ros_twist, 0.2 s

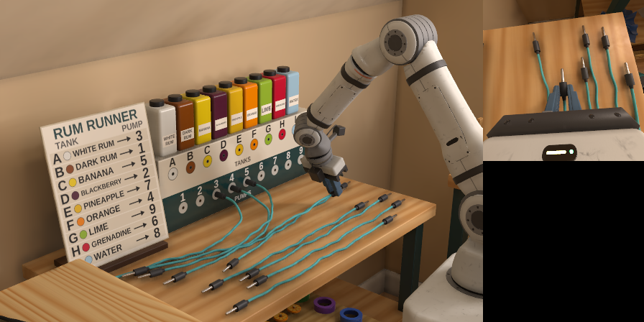R 538 -186 52, -8 -49 -86, -99 15 1, 15. Base. Camera -349 1429 799, 56 -76 -34, -80 -59 -1

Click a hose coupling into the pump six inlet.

twist: {linear: {x: 0.074, y: 0.020, z: 0.117}, angular: {x: 0.03, y: -0.04, z: 1.20}}
gripper: {position: 0.000}
cmd_vel: {linear: {x: 0.000, y: 0.000}, angular: {z: 0.00}}
